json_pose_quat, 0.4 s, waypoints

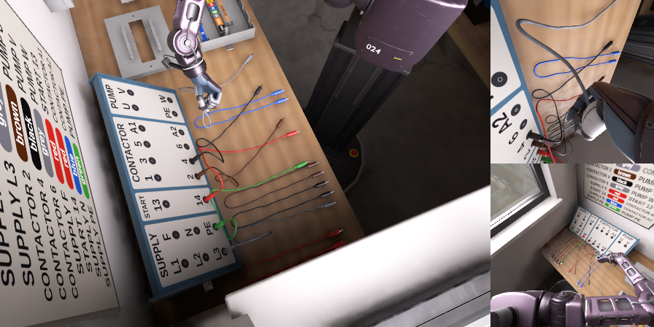R 388 -375 118, 82 33 -47, -58 52 -63, 0, tips 1 41 89, 19 28 82, 6 37 57, -9 35 51, -18 33 46. Base. Camera 760 -109 958, -32 -11 -94, -43 90 4
{"arm": {"position": [0.388, -0.375, 0.118], "rotation": [0.503, -0.480, 0.711, -0.106], "gripper": 0.000, "thumb": [0.001, 0.041, 0.089], "index": [0.019, 0.028, 0.082], "middle": [0.006, 0.037, 0.057], "ring": [-0.009, 0.035, 0.051], "little": [-0.018, 0.033, 0.046]}, "base": [0.000, 0.000, 0.000]}

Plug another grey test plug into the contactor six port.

{"arm": {"position": [0.322, -0.393, 0.120], "rotation": [0.291, -0.493, 0.808, -0.137], "thumb": [0.017, 0.055, 0.080], "index": [0.019, 0.028, 0.083], "little": [-0.018, 0.034, 0.046]}, "base": [0.000, 0.000, -0.001]}
